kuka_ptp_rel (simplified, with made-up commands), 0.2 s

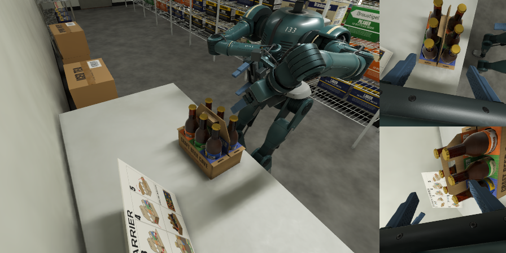R joints 80 -8 -85 102 13 -107 -2, 461 140 1088, 92 8 -38, -38 -3 -93, 90. L joints 105 40 -91 38 -55 100 -80, 591 325 1149, 5 -57 -82, -100 -8 -1, 90. Torso joints 401. Base. Camera 1004 687 1507, -39 -65 -65, -86 50 1

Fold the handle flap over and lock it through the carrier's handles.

END
